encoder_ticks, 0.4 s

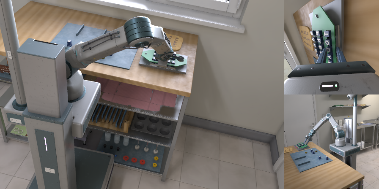R joints 102 50 55 113 -5 13 -151, 438 -408 50, 67 -1 -74, -74 0 -67, 32. Torso joints 498. Base. Camera -949 -418 971, 76 5 -65, 17 -98 11
3206,2612,2674,3333,1987,2193,329,32,498,0,0,2048

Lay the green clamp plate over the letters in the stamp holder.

3234,2603,2691,3344,1987,2204,325,32,498,0,0,2048
